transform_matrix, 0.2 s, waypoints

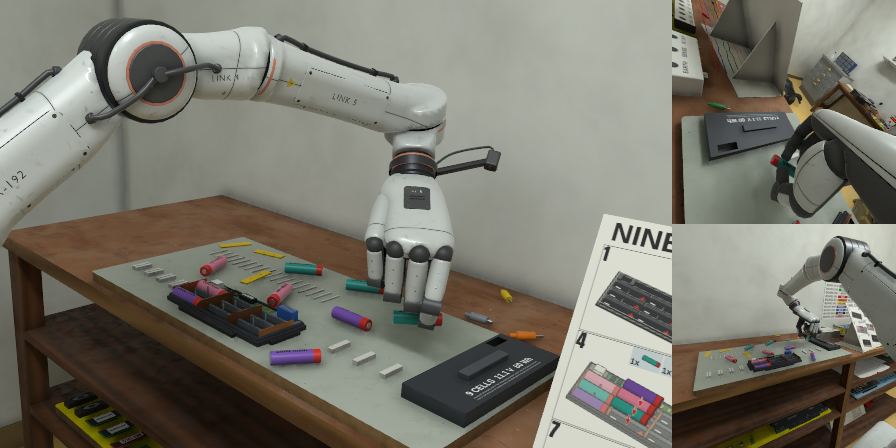R 635 -244 59, -2 -1 -100, -80 -60 2, 1, tips 25 49 155, 26 82 157, 9 62 92, -14 58 82, -30 58 74. Base. Camera -110 -701 437, 74 61 -28, 64 -76 5
matrix: 0.603 -0.798 -0.019 0.635 -0.798 -0.602 -0.013 -0.244 -0.001 0.024 -1.000 0.059; gripper: 0.001; thumb: 0.025 0.049 0.155; index: 0.026 0.082 0.157; middle: 0.009 0.062 0.092; ring: -0.014 0.058 0.082; little: -0.030 0.058 0.074
base: 0.000 0.000 0.000

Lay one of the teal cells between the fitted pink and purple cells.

matrix: 0.448 -0.894 -0.027 0.611 -0.894 -0.448 -0.010 -0.160 -0.004 0.029 -1.000 0.071; gripper: 0.000; thumb: 0.025 0.057 0.151; index: 0.028 0.073 0.153; middle: 0.009 0.063 0.090; ring: -0.015 0.060 0.080; little: -0.030 0.059 0.072
